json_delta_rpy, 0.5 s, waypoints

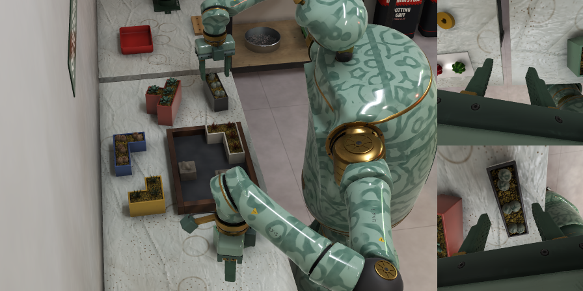R 395 -390 92, 0 -1 -100, -96 -28 0, 64. L 351 398 175, 0 0 -100, -10 -99 0, 51. Base. Camera 374 1191 1191, 0 -75 -66, -100 -1 0

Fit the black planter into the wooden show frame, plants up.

{"right": {"position": {"x": 0.4, "y": -0.3, "z": -0.3}}, "left": {"position": {"x": -5.8, "y": 19.7, "z": -2.9}, "rotation": {"roll": 0.1, "pitch": 0.0, "yaw": 3.0}}}
